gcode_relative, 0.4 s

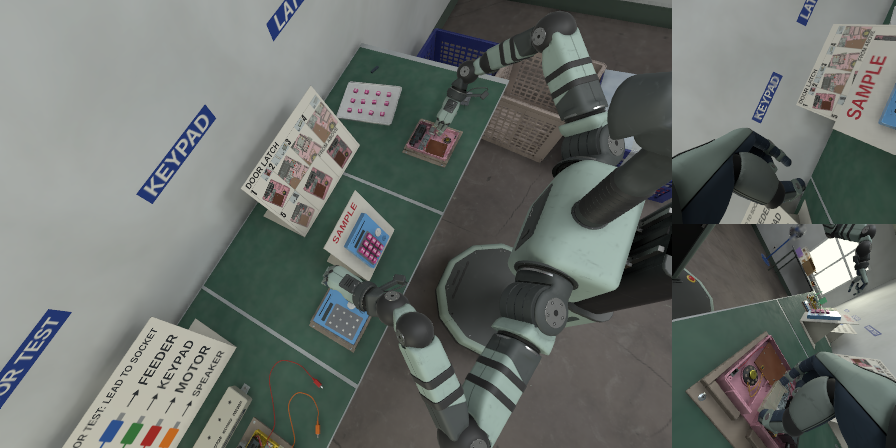R 469 -334 44, 18 9 -98, 2 100 10, 22, tips 12 15 105, 12 63 105, 6 37 57, -9 34 51. L 492 351 284, 49 15 -86, -86 20 -46, 11, tips 13 -23 104, 12 -56 105, 5 -36 62, -8 -34 55. Base. Camera 269 425 1093, 33 -24 -91, -86 -48 -19

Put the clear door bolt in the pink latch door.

T1 G91 G1 X2.7 Y3.1 Z-11.9 A0.4 B0.3 C1.0 S7.5
T2 G91 G1 X0.0 Y0.0 Z0.0 A0.0 B0.0 C0.0 S10.5
